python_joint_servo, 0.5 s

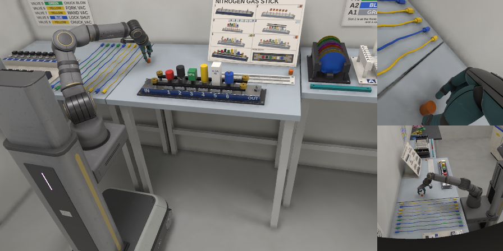R joints 136 -42 101 94 71 53 -52, 569 -71 880, 0 0 -100, 100 0 0, 19, tips 13 17 105, 13 61 106, 5 37 63. Torso joints 389. Base. Camera -700 -709 1509, 74 27 -62, 27 -96 -9
arm.servo_j([2.377, -0.728, 1.770, 1.644, 1.235, 0.929, -0.915])
arm.gripper.move(0.019)
arm.move_thumb(0.013, 0.017, 0.105)
arm.move_index(0.013, 0.061, 0.106)
arm.move_middle(0.005, 0.037, 0.063)
torso.move(0.389)
base.move(0.000, 0.000, 0.000)

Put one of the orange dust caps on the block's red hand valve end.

arm.servo_j([2.385, -0.734, 1.797, 1.667, 1.261, 0.904, -0.951])
arm.move_middle(0.005, 0.037, 0.062)
